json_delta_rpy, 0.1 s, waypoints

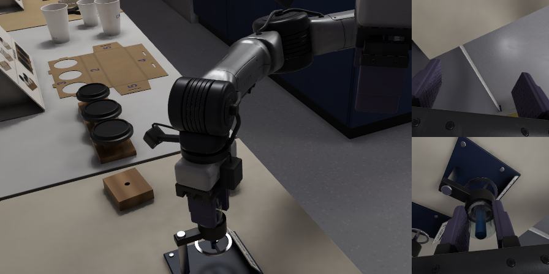R 625 -161 116, 0 0 -100, -75 -66 0, 32. L 488 0 364, 1 -3 -100, -57 -82 2, 94. Camera 818 389 591, -29 -81 -52, -93 37 -6

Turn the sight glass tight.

{"right": {"position": {"x": -1.3, "y": 2.0, "z": 0.0}, "rotation": {"roll": 0.5, "pitch": 0.0, "yaw": -14.9}, "grip": 0.28}, "left": {"position": {"x": -0.6, "y": 0.1, "z": -0.3}, "rotation": {"roll": 0.0, "pitch": 0.0, "yaw": -0.5}}}
